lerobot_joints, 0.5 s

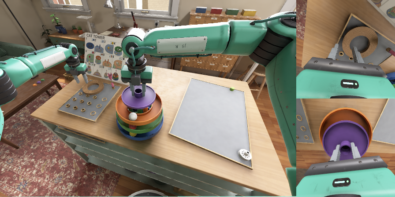R joints 108 13 -99 98 -73 83 -93, 522 42 203, 1 1 -100, -8 -100 -1, 34. L joints 92 36 -104 46 99 -81 9, 777 433 70, 1 1 -100, 0 -100 -1, 46. Torso joints 626. Base. Camera 138 2 559, 70 0 -71, 0 -100 0
{"right_j1.pos": 108.4, "right_j2.pos": 13.4, "right_j3.pos": -98.6, "right_j4.pos": 97.7, "right_j5.pos": -73.2, "right_j6.pos": 83.2, "right_j7.pos": -93.2, "right_grip.pos": 31, "left_j1.pos": 91.7, "left_j2.pos": 35.9, "left_j3.pos": -103.7, "left_j4.pos": 46.1, "left_j5.pos": 98.9, "left_j6.pos": -81.4, "left_j7.pos": 9.3, "left_grip.pos": 42, "t1.pos": 626.3, "forward.pos": 0.0, "left.pos": 0.0, "turn_left.pos": 0.0}

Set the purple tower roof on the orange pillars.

{"right_j1.pos": 108.4, "right_j2.pos": 13.3, "right_j3.pos": -98.6, "right_j4.pos": 97.6, "right_j5.pos": -73.2, "right_j6.pos": 83.3, "right_j7.pos": -93.2, "right_grip.pos": 46, "left_j1.pos": 89.0, "left_j2.pos": 35.1, "left_j3.pos": -103.1, "left_j4.pos": 44.7, "left_j5.pos": 98.3, "left_j6.pos": -79.5, "left_j7.pos": 9.3, "left_grip.pos": 42, "t1.pos": 626.3, "forward.pos": 0.1, "left.pos": 0.0, "turn_left.pos": 0.0}
